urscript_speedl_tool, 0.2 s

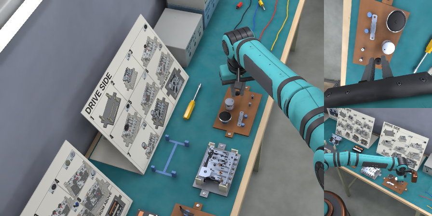R 127 1179 965, 0 100 0, -99 0 -12, 17. Camera 2014, -8 79 61, 99 10 0

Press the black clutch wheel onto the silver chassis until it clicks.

speedl(in_tool([0.088, 0.045, -0.071, 0.00, -0.01, -0.68]), a=5)
rq_move(224)
